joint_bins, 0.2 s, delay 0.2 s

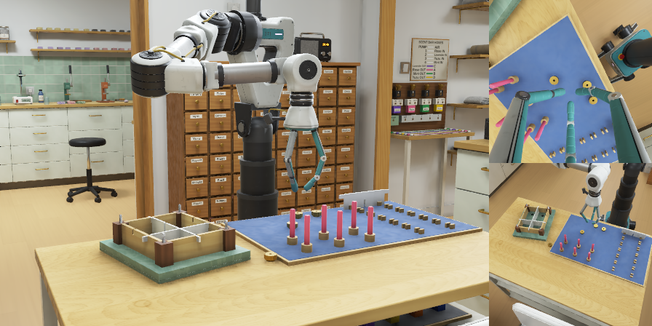R joints 58 56 -72 130 69 -94 -39, 441 -211 867, -1 -1 -100, -33 94 -1, 24, tips 0 -19 199, 16 9 199, -16 10 199. Torso joints 386. Base. Camera 1464 -1134 1145, -80 58 -16, 59 81 0

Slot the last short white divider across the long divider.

137 107 115 125 128 128 88 35 128 128 128 128 128 128 128 128 128 128 128 128 128
